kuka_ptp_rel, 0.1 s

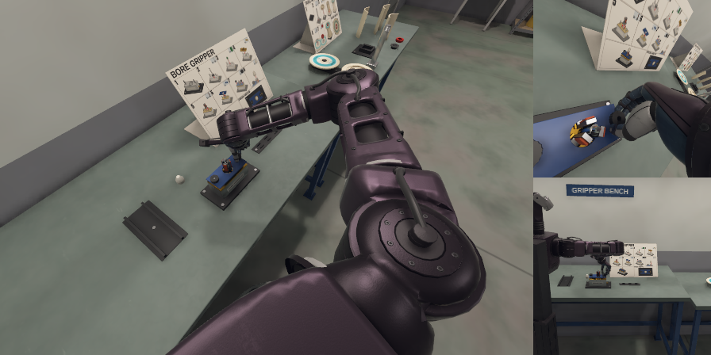R joints 82 50 -105 104 47 -74 101, 516 -227 102, -8 7 -99, 82 -56 -11, 20, tips 13 22 105, 20 54 105, 5 54 105, -8 33 51, -17 33 46. Torso joints 758. Base. Camera 107 -46 617, 45 -33 -83, -60 -80 0

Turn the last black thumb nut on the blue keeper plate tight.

PTP_REL {A1 2.36, A2 -1.56, A3 -2.86, A4 -0.94, A5 2.89, A6 -0.90, A7 4.40}
GRIP(4.8)
SET_thumb({thumb_x -1.1, thumb_y -8.0, thumb_z 3.0})
SET_index({index_x 1.0, index_y 3.9, index_z 1.0})
SET_middle({middle_x 0.0, middle_y 4.0, middle_z 2.0})
SET_ring({ring_x 0.0, ring_y 1.0, ring_z 1.4})
SET_torso({t1 -1.2})
